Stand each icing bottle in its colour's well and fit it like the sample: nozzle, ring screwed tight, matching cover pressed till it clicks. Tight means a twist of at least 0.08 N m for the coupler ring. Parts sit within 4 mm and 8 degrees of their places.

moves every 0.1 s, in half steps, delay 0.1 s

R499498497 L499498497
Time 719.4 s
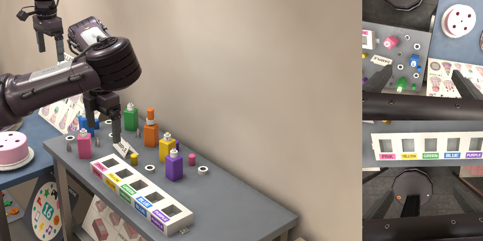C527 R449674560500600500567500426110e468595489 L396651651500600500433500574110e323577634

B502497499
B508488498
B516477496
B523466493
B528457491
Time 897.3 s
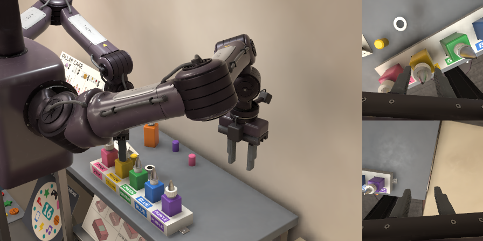C527 R539672515500600500579500439042e511591448 L459706582500600500517500401042e409602625

L496498499500392500500
L498498499500392500500
L497500501500392500500
L496500500500390500500e499518504
L496498499500390500500e503494497
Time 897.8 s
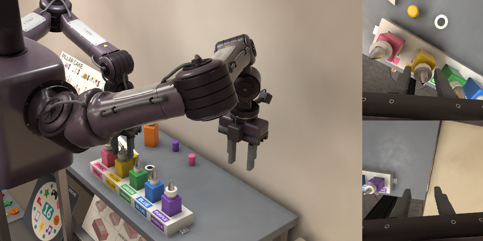C527 R539672515500600500579500439042e511591447 L459706583500600500594500465042e407608627

L498498499500392500500e507490494
L498498499500392500500
L496498499500392500500e503500499
L496498500500392500500e503494497
L497498501501394498482
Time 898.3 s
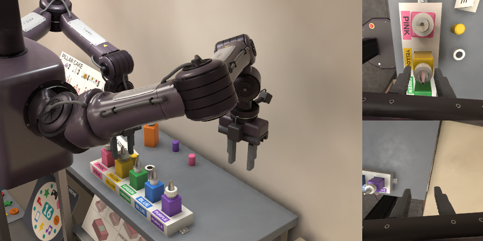C527 R539672515500600500579500439042e511591447 L458705583500600500578500563042e408608627

L498500499500410500500e502504501
L497500501500430500500e506490496
L497498501500460500500
L496498499
hold
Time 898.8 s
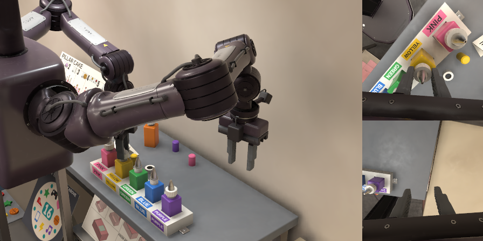C527 R539672515500600500579500439042e512591448 L459705583500600500525500597030e408607627

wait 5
L496500500
hold
hold
L496500500500528500500
L496500500500558500500e507484492
L496500499500582500500
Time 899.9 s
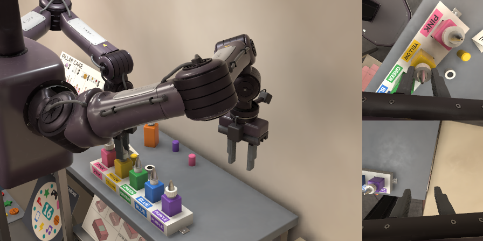C527 R539672515500600500579500439042e511591447 L458705583500600500539500592030e407607627

L496500499500600500500
L496500499500608500500
L496500499500608500500e508478490
L496500499500608500500
L496500499499610502500
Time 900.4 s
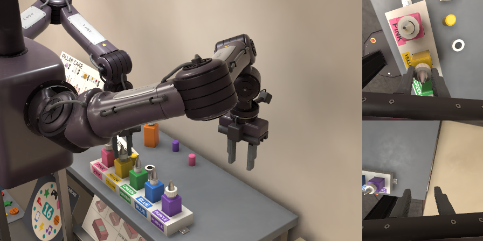C527 R539672515500600500579500439042e511591448 L458705583500600501598500520030e409601625

L496500499499610502500e509476488
L498500499500608500500
L498500499500608500500
L496500500500608500500e510480485
L496500500500608500500
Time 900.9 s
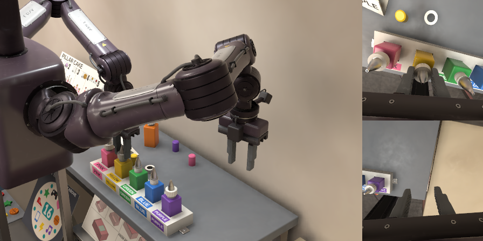C527 R539672515500600500579500439042e511591448 L458706582500600501567500426030e411595622

L496500500500608500500e508476484
L497500501499610502500e508488490
L497500501499610502500e506500496
L496500500500608500500
L496502500500608500500e503502499
